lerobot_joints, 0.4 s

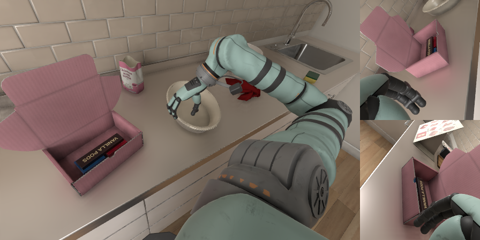R joints -36 71 57 131 139 -92 -3, 267 -389 164, 0 -1 -100, 65 76 -1, 42, tips 12 12 104, 18 67 105, 3 67 105. L joints 60 87 -37 139 116 -69 29, 348 168 182, 0 -1 -100, -50 87 -1, 42, tips 12 -12 105, 17 -67 105, 3 -67 105. Torso joints 262. Base. Head -55 42. Camera 94 -67 502, 35 -61 -71, -82 -57 9
{"right_j1.pos": -35.6, "right_j2.pos": 71.5, "right_j3.pos": 56.5, "right_j4.pos": 130.5, "right_j5.pos": 138.6, "right_j6.pos": -92.0, "right_j7.pos": -3.2, "right_grip.pos": 52, "right_thumb_x.pos": 12.4, "right_thumb_y.pos": 12.1, "right_thumb_z.pos": 104.4, "right_index_x.pos": 17.7, "right_index_y.pos": 66.6, "right_index_z.pos": 105.4, "right_middle_x.pos": 3.4, "right_middle_y.pos": 67.2, "right_middle_z.pos": 105.2, "left_j1.pos": 60.2, "left_j2.pos": 86.5, "left_j3.pos": -37.2, "left_j4.pos": 139.4, "left_j5.pos": 115.9, "left_j6.pos": -68.8, "left_j7.pos": 29.5, "left_grip.pos": 52, "left_thumb_x.pos": 12.2, "left_thumb_y.pos": -12.1, "left_thumb_z.pos": 104.5, "left_index_x.pos": 17.3, "left_index_y.pos": -66.8, "left_index_z.pos": 105.3, "left_middle_x.pos": 3.2, "left_middle_y.pos": -66.6, "left_middle_z.pos": 105.4, "t1.pos": 262.4, "forward.pos": 0.0, "left.pos": 0.0, "turn_left.pos": 0.0, "pan.pos": -55.1, "tilt.pos": 41.9}

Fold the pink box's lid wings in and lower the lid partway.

{"right_j1.pos": -35.5, "right_j2.pos": 71.7, "right_j3.pos": 56.5, "right_j4.pos": 130.7, "right_j5.pos": 138.4, "right_j6.pos": -91.8, "right_j7.pos": -3.0, "right_grip.pos": 53, "right_thumb_x.pos": 12.5, "right_thumb_y.pos": 11.7, "right_thumb_z.pos": 104.4, "right_index_x.pos": 17.7, "right_index_y.pos": 65.9, "right_index_z.pos": 105.4, "right_middle_x.pos": 3.3, "right_middle_y.pos": 67.0, "right_middle_z.pos": 105.1, "left_j1.pos": 59.9, "left_j2.pos": 86.8, "left_j3.pos": -37.1, "left_j4.pos": 139.3, "left_j5.pos": 116.0, "left_j6.pos": -68.5, "left_j7.pos": 28.9, "left_grip.pos": 53, "left_thumb_x.pos": 12.4, "left_thumb_y.pos": -11.9, "left_thumb_z.pos": 104.5, "left_index_x.pos": 17.3, "left_index_y.pos": -67.0, "left_index_z.pos": 105.3, "left_middle_x.pos": 3.2, "left_middle_y.pos": -66.8, "left_middle_z.pos": 105.5, "t1.pos": 262.4, "forward.pos": -32.3, "left.pos": -107.4, "turn_left.pos": -1.8, "pan.pos": -55.1, "tilt.pos": 41.9}
